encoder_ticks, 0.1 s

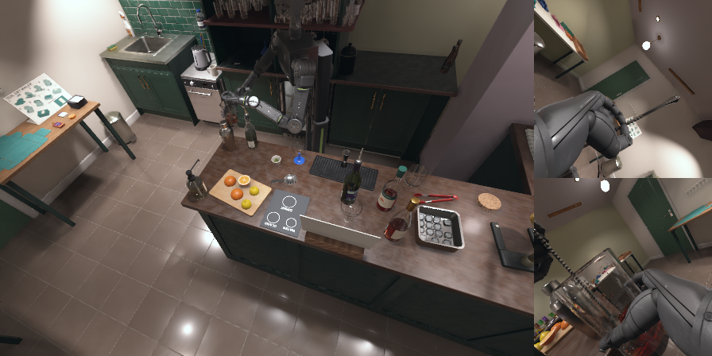R joints 24 36 -55 95 -17 2 140, 522 -16 110, 10 98 -18, 100 -9 3, 81, tips 12 -9 103, 17 91 103, 2 90 106, -12 89 103, -23 88 85. L joints 12 19 -36 117 -28 -23 147, 525 2 280, 43 -87 23, -90 -43 4, 0, tips 15 -34 90, 16 -46 91, 5 -38 54, -9 -36 47, -18 -35 43. Torso joints 924. Base. Camera 537 1416 1141, -8 -61 -79, -96 26 -10
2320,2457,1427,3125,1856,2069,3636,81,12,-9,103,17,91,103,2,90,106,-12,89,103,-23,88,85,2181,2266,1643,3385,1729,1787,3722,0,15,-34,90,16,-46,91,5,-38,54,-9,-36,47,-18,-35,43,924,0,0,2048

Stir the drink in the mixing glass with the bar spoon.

2320,2459,1428,3129,1856,2068,3636,72,13,27,103,17,64,107,4,71,107,-10,76,105,-23,88,85,2221,2227,1634,3329,1731,1790,3712,1,16,-38,88,16,-42,88,5,-37,53,-9,-36,47,-18,-35,43,924,0,0,2048
